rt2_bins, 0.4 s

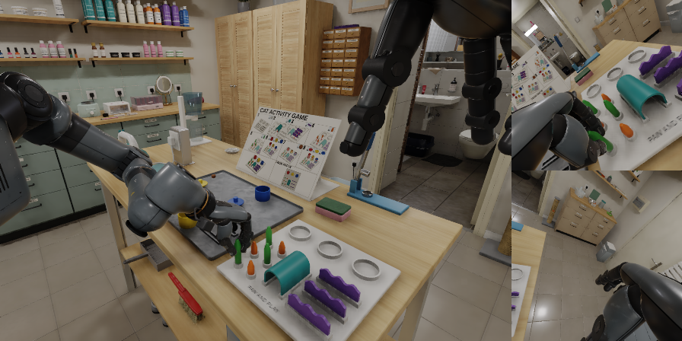R 649 -169 1264, 0 -1 -100, 100 0 0, 96, tips 17 -13 122, 29 106 123, 6 107 125, -18 107 121. L 507 150 928, 6 3 -100, -82 -56 -7, 5, tips 16 -37 122, 25 -59 125, 6 -57 124, -14 -43 56. Camera 493 -353 1319, 11 92 -38, 99 -12 -1

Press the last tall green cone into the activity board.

0 128 128 128 128 128 128 0 128 128 128 128 128 128 128 128 128 128 128 128 129 130 123 128 128 128 255 128 128 128 128 128 128 128 128 128 128 128 128
